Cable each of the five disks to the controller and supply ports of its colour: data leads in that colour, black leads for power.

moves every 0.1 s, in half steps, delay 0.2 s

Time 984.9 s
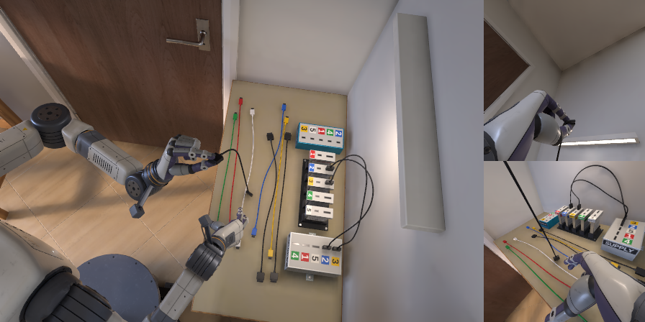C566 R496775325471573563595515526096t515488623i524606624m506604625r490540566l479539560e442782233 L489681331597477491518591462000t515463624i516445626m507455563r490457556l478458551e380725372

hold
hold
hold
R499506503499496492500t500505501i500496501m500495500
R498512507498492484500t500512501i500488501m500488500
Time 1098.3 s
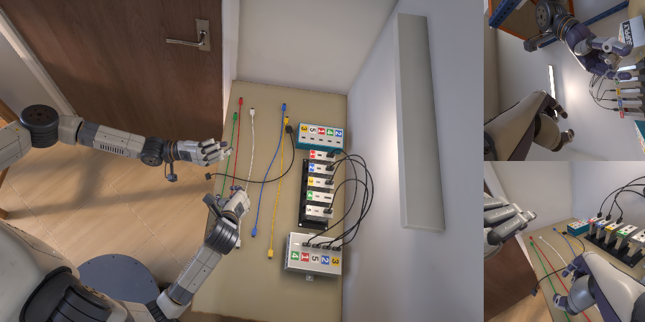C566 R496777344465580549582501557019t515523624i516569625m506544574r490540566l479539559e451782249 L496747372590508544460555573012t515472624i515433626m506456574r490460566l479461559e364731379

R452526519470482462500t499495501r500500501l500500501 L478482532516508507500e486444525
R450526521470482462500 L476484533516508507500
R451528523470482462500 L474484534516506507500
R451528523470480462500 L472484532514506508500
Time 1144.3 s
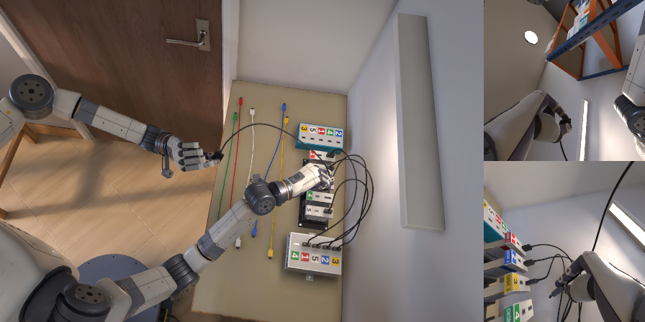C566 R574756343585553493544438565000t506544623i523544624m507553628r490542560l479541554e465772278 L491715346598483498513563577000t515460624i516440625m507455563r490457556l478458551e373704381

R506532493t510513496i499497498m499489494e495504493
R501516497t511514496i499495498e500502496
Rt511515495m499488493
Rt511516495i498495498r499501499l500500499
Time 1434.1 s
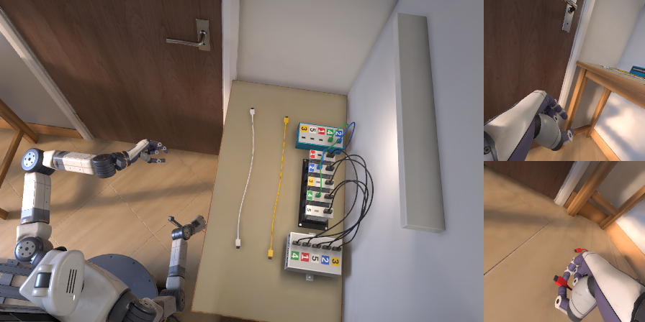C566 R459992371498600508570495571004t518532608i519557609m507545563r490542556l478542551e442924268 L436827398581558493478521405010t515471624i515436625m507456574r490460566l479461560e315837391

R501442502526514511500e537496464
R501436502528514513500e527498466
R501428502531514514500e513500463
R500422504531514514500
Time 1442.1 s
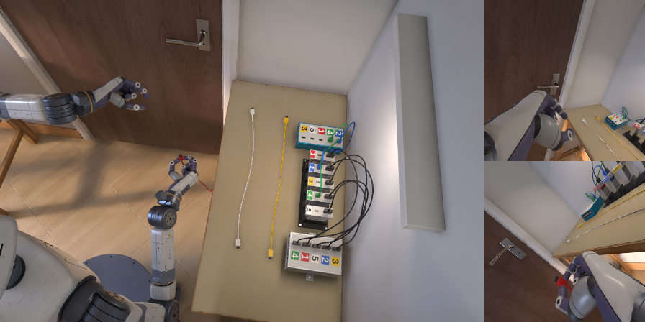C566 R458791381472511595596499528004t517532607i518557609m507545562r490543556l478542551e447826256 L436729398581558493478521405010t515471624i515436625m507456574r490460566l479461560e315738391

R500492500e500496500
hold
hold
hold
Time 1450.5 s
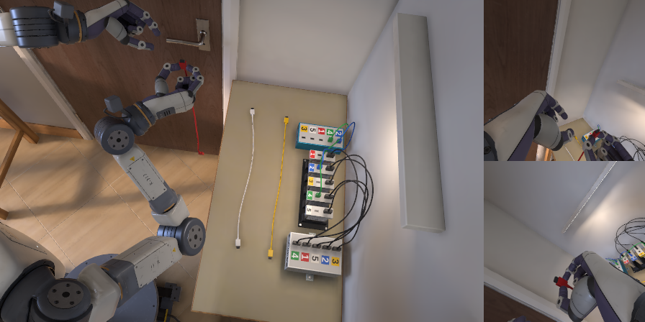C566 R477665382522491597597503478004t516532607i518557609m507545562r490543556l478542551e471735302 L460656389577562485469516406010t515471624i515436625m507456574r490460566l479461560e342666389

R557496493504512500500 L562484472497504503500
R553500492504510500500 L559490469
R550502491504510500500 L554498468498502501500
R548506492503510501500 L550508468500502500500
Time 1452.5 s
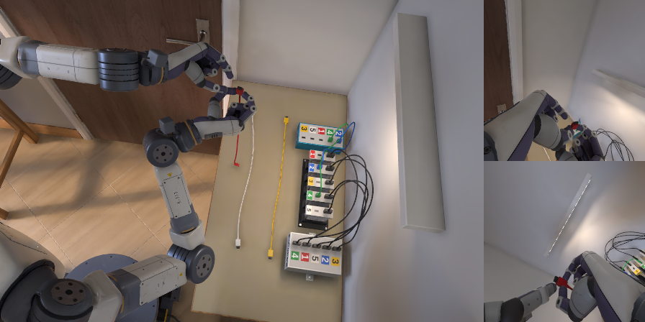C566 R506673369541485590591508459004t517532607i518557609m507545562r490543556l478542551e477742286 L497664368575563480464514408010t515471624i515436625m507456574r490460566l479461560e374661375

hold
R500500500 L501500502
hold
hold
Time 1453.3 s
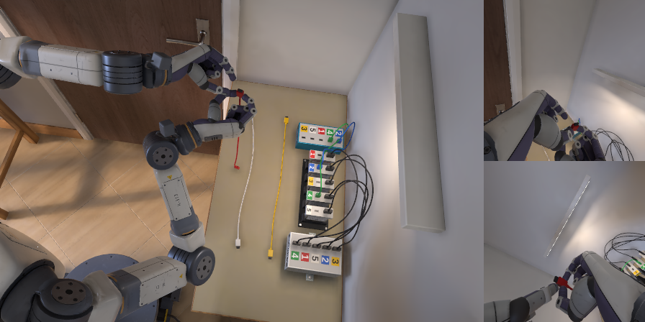C566 R506673368541485590591508459004t517532607i518557609m507545562r490543556l478542551e477743285 L498665368575563480464514408010t515471624i515436625m507456574r490460566l479461560e374660374

hold
hold
hold
hold
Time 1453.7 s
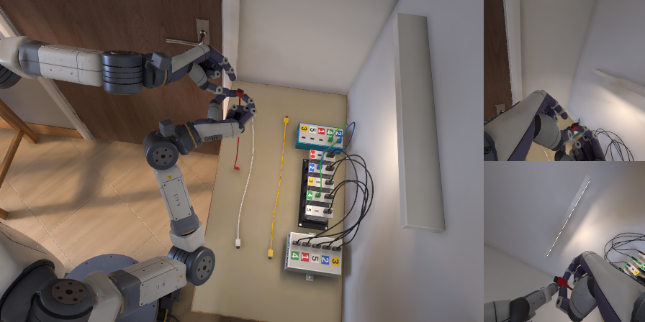C566 R506673368541485590591508459004t517532607i518557609m507545562r490543556l478542551e477743285 L498665368575563480464514408010t515471624i515436625m507456574r490460566l479461560e374660374

hold
hold
hold
hold
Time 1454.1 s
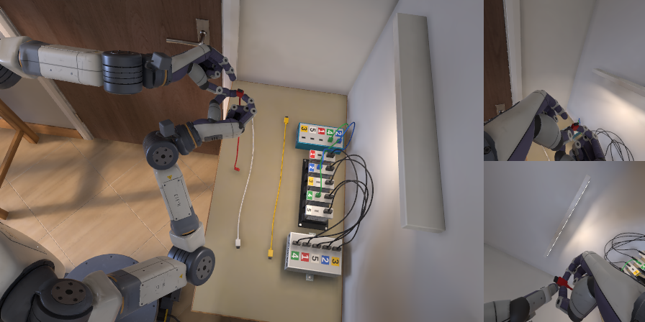C566 R506673368541485590591508459004t517532607i518557609m507545562r490543556l478542551e477743285 L498665368575563480464514408010t515471624i515436625m507456574r490460566l479461560e374660374

hold
hold
hold
hold
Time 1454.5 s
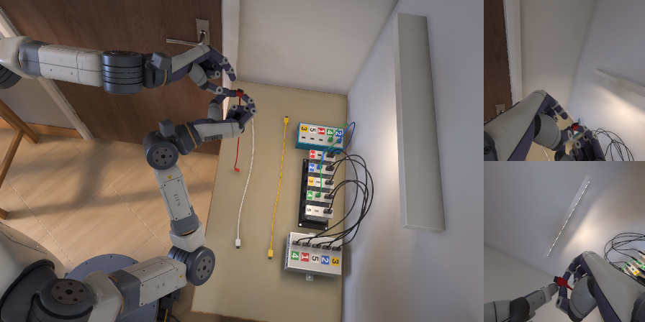C566 R506673368541485590591508459004t517532607i518557609m507545562r490543556l478542551e477743285 L498665368575563480464514408010t515471624i515436625m507456574r490460566l479461560e374660374

hold
hold
hold
hold
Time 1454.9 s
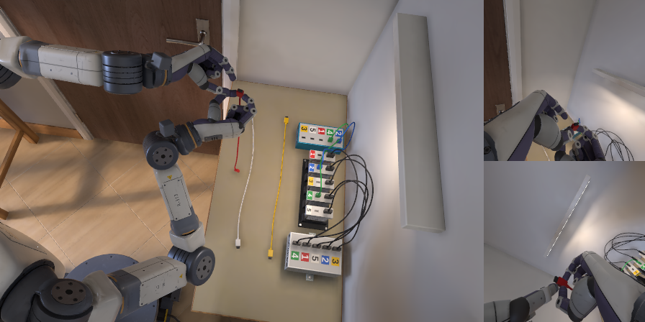C566 R506673368541485590591508459004t517532607i518557609m507545562r490543556l478542551e477743285 L498665368575563480464514408010t515471624i515436625m507456574r490460566l479461560e374660374

hold
L507506497502502499500e503496497
L517514493504504500500t501493498i501507498m500500499r500500499l500500499e507490491
L522520491504506500500t500498500i500502500m499500500r500500501l501500500e513492489
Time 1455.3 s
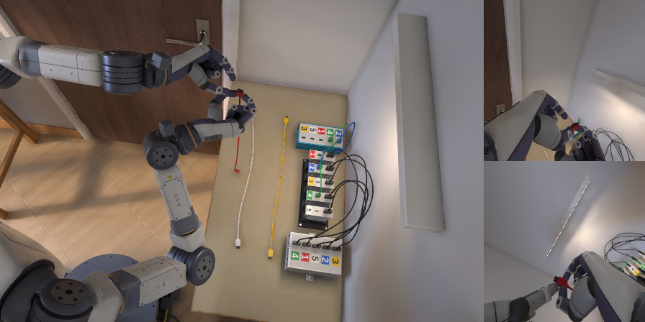C566 R506673368541485590591508459004t517532607i518557609m507545562r490543556l478542551e477743285 L498665368575563480464514408010t515471624i515436625m507456574r490460566l479461560e375659374

L526522490t501490498i501509498m500500499r500500499l500500499e515498488
L523520493502504499500t502482494i503517494m500500497r500500497l500500498
L516514496t500498500i500502500m500500501r500499500l499500500
L507508497t499506502i499494502r500500501l500500501
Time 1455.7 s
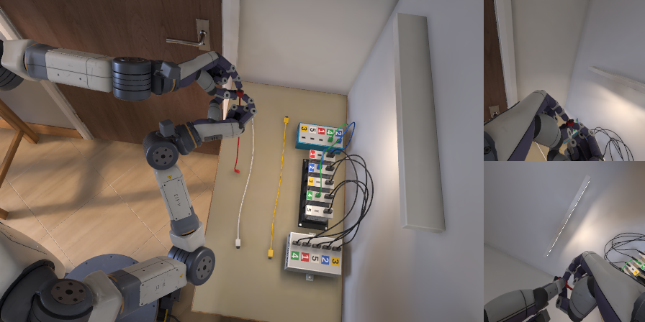C566 R506673368542485590591508459004t517532607i518557609m507545562r490543556l478542551e477743285 L503669367574564480461516409000t516463623i516443624m506456573r490460565l479461559e377659372

Lt499507502i499493502m500500502r500500502
Li499494501
Lt500502500i500498500
Lt500494500i500505500
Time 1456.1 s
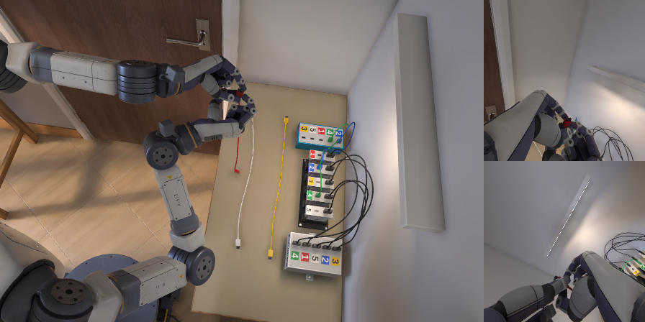C566 R506673368541485590591508459004t517532608i518557609m507545562r490543556l478542551e477743285 L504670366574564479460517410007t515469624i515437625m506456574r490460566l478461559e378660371

Lt500494500i500505500
Li500505500
Lt500495500i501506500
hold
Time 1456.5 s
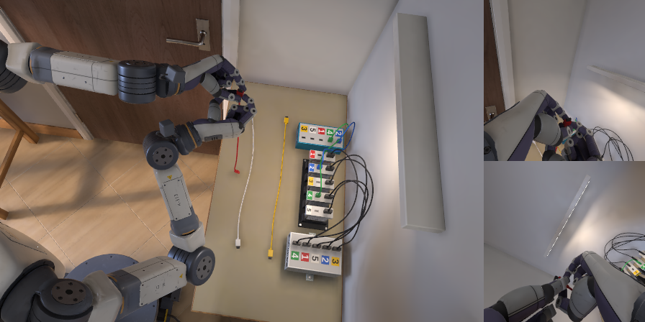C566 R506673368541485590591508459004t517532608i518557609m507545562r490543556l478542551e477743285 L504670366574564479460517410000t515464624i516441626m506456574r490460566l478461559e378660371

Lt500499499i500502499
Rt499511493 Lt501488495i502513495m500500498r500500499l501500499
Lt503477490i505523489m500500497r500500497l501500497
Lt504470486i506530485m500500497
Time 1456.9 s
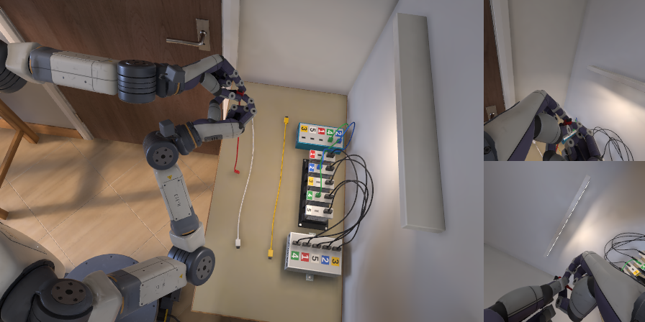C566 R506673368541485590591508459004t517532608i518557609m507545562r490543556l478542551e477743285 L504670366574564479460517410000t515463624i516443626m506456574r490460566l479461559e378660371

Lm500500497r500500497l501500497
Li506529485m500500497r500500497l501500497
Lm500500497
Lm500500497r500500497l500500498
hold
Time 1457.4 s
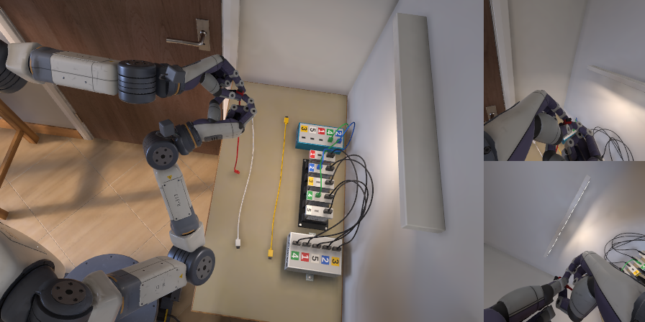C566 R506673368542485590591508459004t517532608i518557609m507545562r490543556l478542551e477743285 L504670366574564479460517410000t515462624i516444625m506456569r490460561l480461555e378660371

Lm500500497r500499497l500499498
hold
Lm500500497
Lm500500497r499499499l500499499
hold
Rt499509496i503485489 Lt503473487i505527486m500499498
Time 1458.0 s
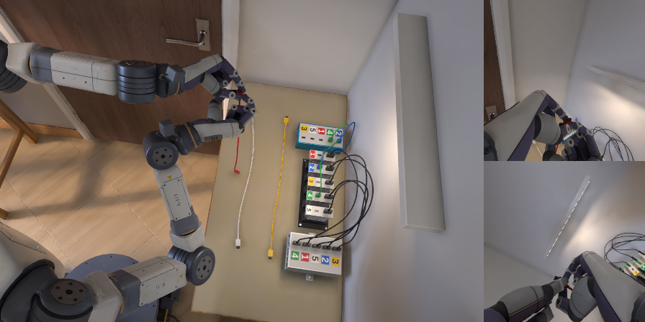C566 R506673368542485590591508459004t517532608i518557609m507545562r490543556l478542551e477743285 L504670366574564479461517410000t515462624i516444625m507456564r490459557l479460552e378660371

Rt499503498i501494497 Lt503475489i505525488r500499499l500499499
Rt500499500i500501500 Lt503477490i505524489
Rt500496500i499503500 Lt503479491i504522490r500499499
Rt500494501i499505500 Lr500499499
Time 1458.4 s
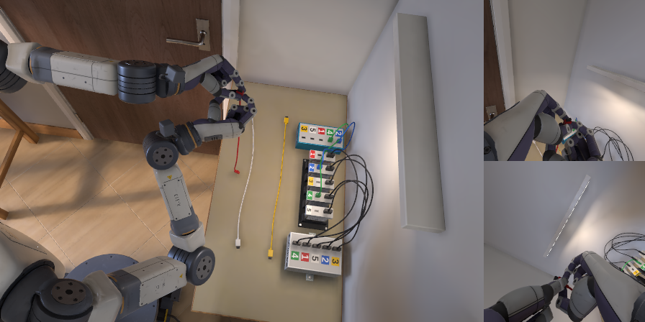C566 R506673368541485590591508459005t517531608i518557609m507545562r490543556l478542551e477743285 L504670366574564479461517410000t515462624i516444625m507455562r490458556l478458551e378660371

Rt500491499i499512499m500499505r500498503l500498504 Lt502480492i504521491
Rt500497499i499509499m500498507r500499503l500499503
Rt500501498i499504499m500499508r500498506l501498506 Lt502481492i504520491
R499502496m500500506l501499503
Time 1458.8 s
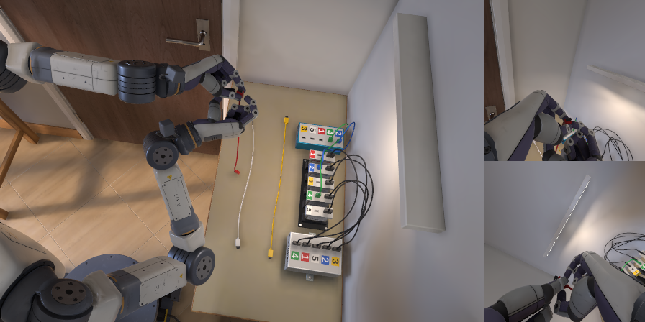C566 R506673368541485590591508459018t517523607i517568608m507544567r490542558l478540553e477743285 L504670366574564479460517410000t515462624i516444626m507455562r490457556l478458551e378660371

R492510484i500499500m500500505l500500502
R486518469r500500502l500500502
R479528452r500500502e497524454
R475534446t500501500r500500502e497528443
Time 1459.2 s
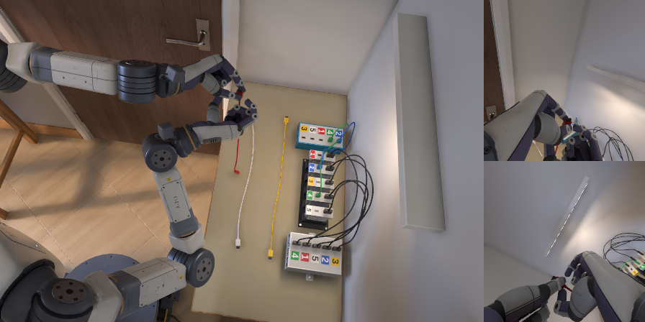C566 R505675365541485590591508459014t517526606i517567608m507544574r490541563l478540557e476745283 L504670366574564479460517410000t515462624i516444625m507455562r490457556l478458551e378660371

R476532449r500500502l500500502
R483524462 Lt503481493i504519492
R490512480
R496506495
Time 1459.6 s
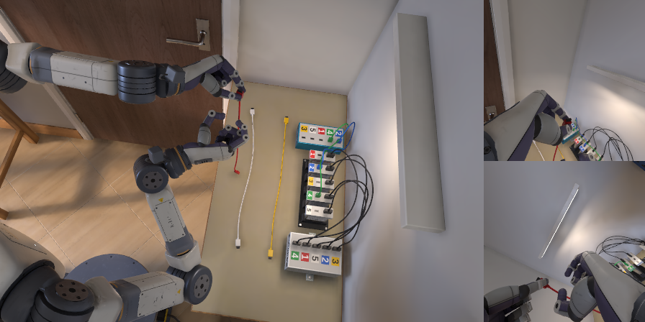C566 R500681355541485590591508459014t517527606i517567608m507543574r490541565l478539559e475749273 L504670366574564479460517410000t515462624i520444626m507455562r490457556l478458551e378660371

Rr500499501 Lt507484494i493518491
Lt507489495i492512494
R500500500 Lt509490496i495514493
Li500516492
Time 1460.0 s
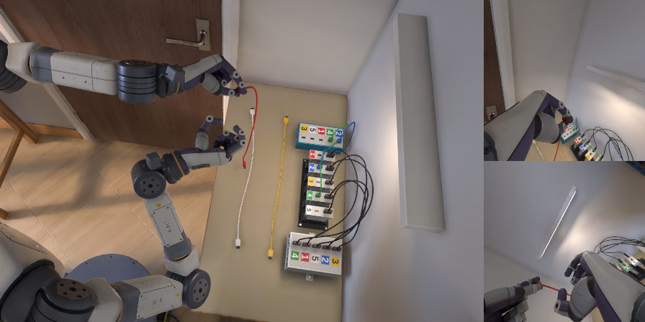C566 R500682355541485590591508459013t517527606i517567608m507543574r490540566l478540560e474750272 L504670366574564479460517410000t504454620i520448624m507455562r490457556l478458551e378660371

Li496514494
Lt510491497i495512494
hold
Lt513489497i499514493
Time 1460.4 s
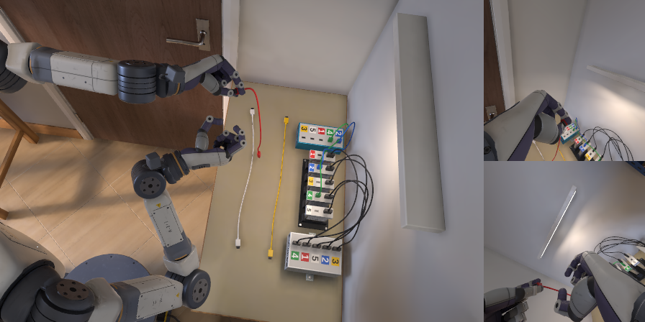C566 R500681354541485590591508459013t517527606i517567608m507543574r490540566l478540560e474750272 L504670366574564479460517410000t503453620i520450624m507455562r490457556l478458551e378660371

hold
hold
hold
hold
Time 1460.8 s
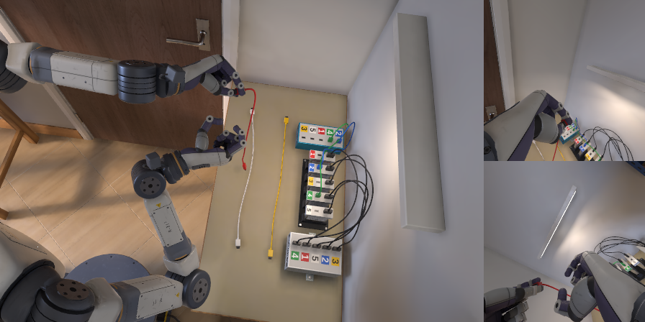C566 R500681354541485590591508459013t517527606i517567608m507543574r490540566l478540560e474750272 L504670366574564479460517410000t505452620i523452623m507455562r490457556l478458551e378660371

hold
hold
hold
hold
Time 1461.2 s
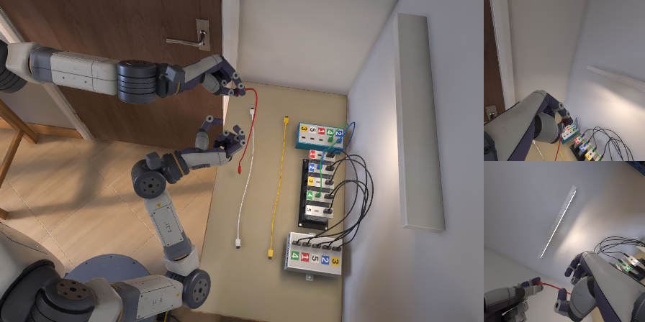C566 R500681354541485590591508459013t517527606i517567608m507543574r490540566l478540560e474750272 L504670366574564479460517410000t505452620i523452623m507455562r490457556l478458551e378660371

hold
hold
hold
hold
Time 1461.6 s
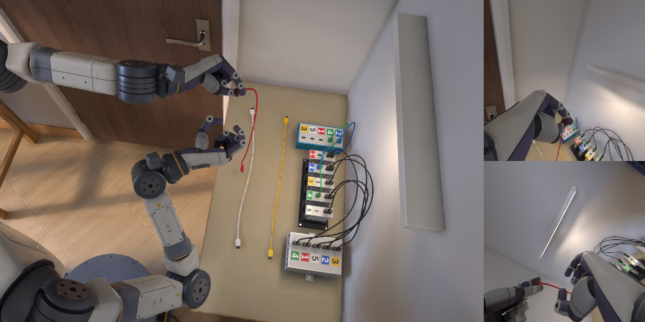C566 R500681354541485590591508459013t517527606i517567608m507543574r490540566l478540560e474750272 L504670366574564479460517410000t505452620i523452623m507455562r490457556l478458551e378660371

hold
hold
hold
hold
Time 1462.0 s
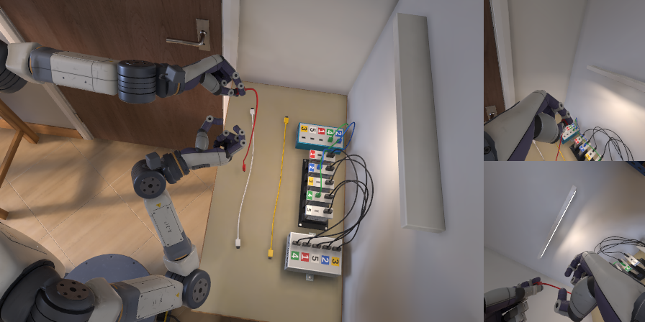C566 R500681354541485590591508459013t517527606i517567608m507543574r490540566l478540560e474750272 L504670366574564479460517410000t505452620i523452623m507455562r490457556l478458551e378660371

hold
hold
hold
hold
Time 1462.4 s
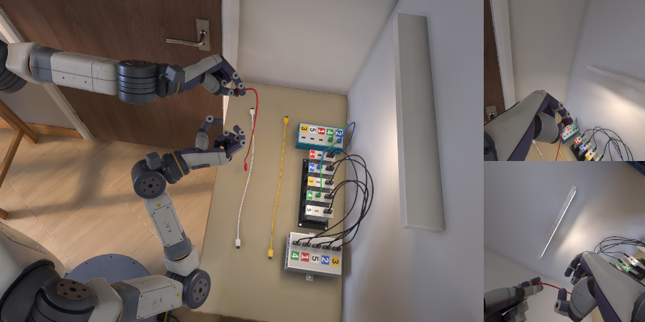C566 R500681354541485590591508459013t517527606i517567608m507543574r490540566l478540560e474750272 L504670366574564479460517410000t505452620i523452623m507455562r490457556l478458551e378660371

hold
hold
hold
hold
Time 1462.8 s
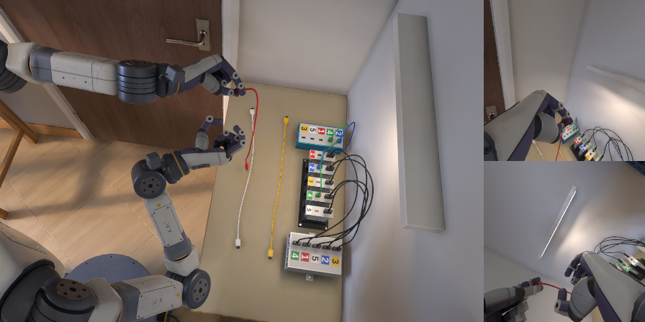C566 R500681354541485590591508459013t517527606i517567608m507543574r490540566l478540560e474750272 L504670366574564479460517410000t505452620i523452623m507455562r490457556l478458551e378660371

hold
hold
hold
hold
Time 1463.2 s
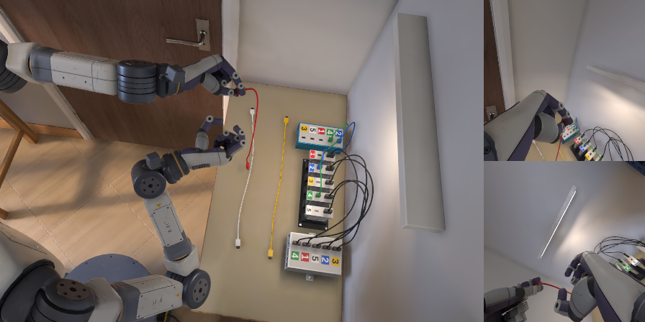C566 R500681354541485590591508459013t517527606i517567608m507543574r490540566l478540560e474750272 L504670366574564479460517410000t505452620i523452623m507455562r490457556l478458551e378660371

hold
hold
hold
hold
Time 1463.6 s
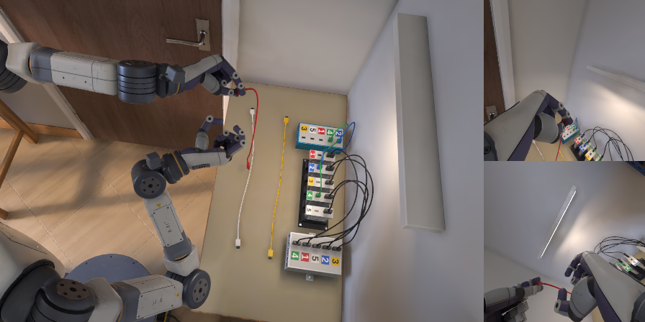C566 R500681354541485590591508459013t517527606i517567608m507543574r490540566l478540560e474750272 L504670366574564479460517410000t505452620i523452623m507455562r490457556l478458551e378660371

hold
hold
hold
hold
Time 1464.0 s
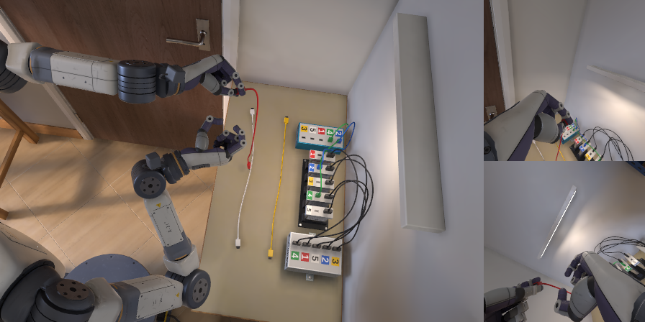C566 R500681354541485590591508459013t517527606i517567608m507543574r490540566l478540560e474750272 L504670366574564479460517410000t505452620i523452623m507455562r490457556l478458551e378660371

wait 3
Rt501499501i500500501
Rt501495507i499506508
Rt501483516i497520516
Rt500471516i498532514
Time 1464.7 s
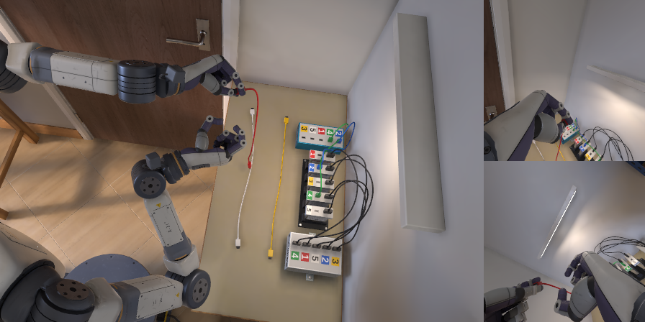C566 R500681354541485590591508459014t517527607i517568609m507543574r490540566l478540560e474750272 L504670366574564479460517410000t505452620i523452623m507455562r490457556l478458551e378660371

Rt500467509i500527507
Rt499478502i501517500
Rt498489499
Rt498497499
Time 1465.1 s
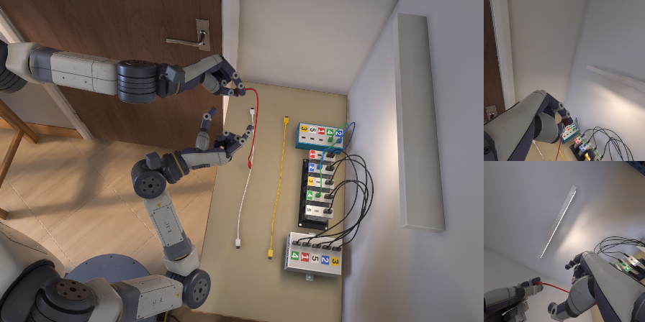C566 R500681354541485590591508459064t518494624i515602625m507543574r490540566l478540560e474750272 L504670366574564479460517410000t505452620i523452623m507455562r490457556l478458551e378660371

hold
R498502501499502498500t499509501i500491501
R491508505495506498500t499516501i500488501 L500502500504502500500
R482516509488510496500t500515501i500489500 L500502500508506503500
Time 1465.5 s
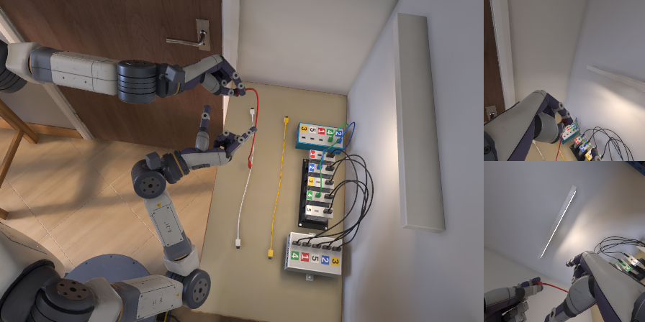C566 R500681354542485590591508459070t516488623i515603625m507543574r490540566l478540560e474750272 L504670366574564479460517410000t505452620i523452623m507455562r490457556l478458551e378660371

R473520515481512495500t500512500e491498527 L499504503510508505500
R470526516476516494500t500513500i500493499e490496530 L499502503512510504500
R469532519470518495500t500513500i500489500 L499504503514512503500
R467540519463518493500t500512500i500488500 L501504502517514504500
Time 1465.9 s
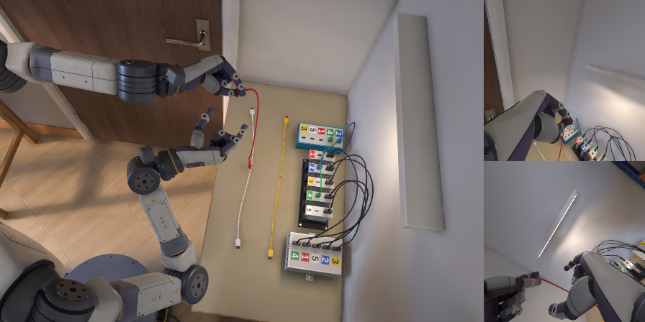C566 R496685356547492588588501453045t515506624i515589625m507543574r490540566l478540560e472750276 L504671366572566480457521412000t505452620i523452623m507455562r490457556l478458551e378659372

R469544521458516491500t500510500i500488500 L501506502519514505500
R473546519453514490500t500498500i500498500e469510525 L501506502519516505500
R479548519450510492500t500504499i500493499m500500499r500500499l501500499e450522521 L501506502519516505500
R483550517448508494500t500503500i500495500m499500500l501500500e447524514 L500506504522516507500
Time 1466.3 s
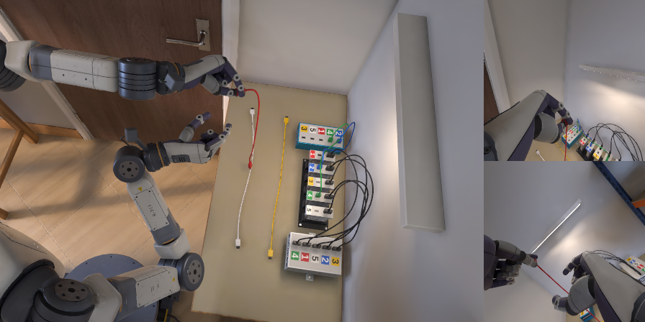C566 R490694360558512581581482444023t515521625i515575626m507543574r490540566l478540560e468750282 L504672367568571482448529420000t505452620i523452623m507455562r490457556l478458551e377659372

R489548515448504494500t500504500i500495500e471512507 L500504504522516507500
R494546511448502494500t499500500i500500501m500500501e495500504 L500504504521516505500
R500544511447500495500t501508498i501491498m500500499r500501499l500500499e508496503 L501506504521516505500
R504542509447498497500t500502499i500497499m500500501r500501500l500499500e503498503 L502506506522516507500
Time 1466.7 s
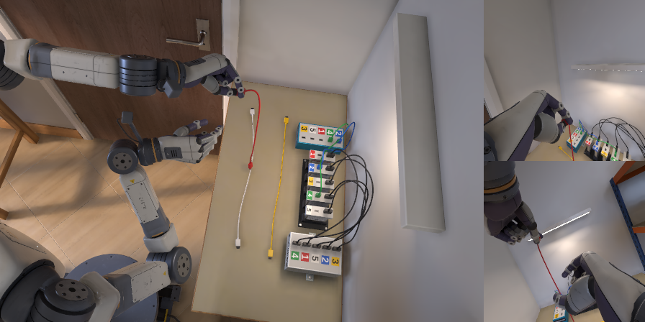C566 R487705363563536569577460451019t515523624i515571625m506543574r490540566l479540559e461753285 L503673368563576485438538432000t505452620i523452623m507455562r490457556l478458551e376658372

R505542509448496499500t501509499i501490498m500500498r500500499l500500499e487506501 L502506506522516507500
R507542506448494499500t499497501i499504501m500500501r500500501l500500501e487506501 L502504506523516504500
R509540507449492501500e500498500 L502504506523514504500
R513540506447490501500e515492501 L503504507523514504500
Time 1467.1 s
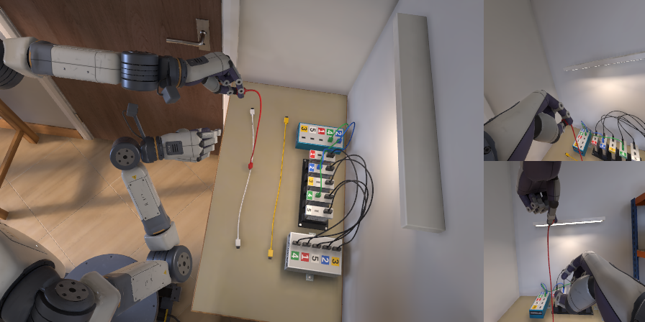C566 R488714364562558552577444470010t516529623i516564624m506543573r490540565l479539559e460754285 L504675369559581490429545446000t505452620i523452623m507455562r490457556l478458551e376658372

R516542507447490501500e515492501 L505504507523514504500
R516544507449490501500e499502503 L505504507523514504500
R516546509451488500500e492504501 L505502507523514504500
R517548511451486500500 L504502509523514504500
